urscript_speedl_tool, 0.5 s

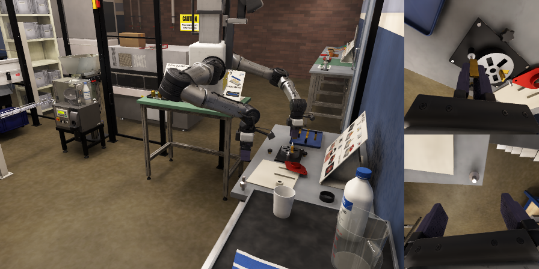R 193 559 1142, 0 100 0, -19 0 -98, 94. L 527 641 1543, 0 100 0, 3 0 -100, 11. Camera 746, 0 39 92, 100 -1 0

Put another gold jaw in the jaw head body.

speedl(in_tool([0.000, 0.000, 0.000, 0.00, 0.00, 0.00]), a=5) # right
rq_move(0) # right
speedl(in_tool([-0.106, 0.082, 0.063, 0.01, 0.00, 0.80]), a=5) # left
rq_move(255) # left
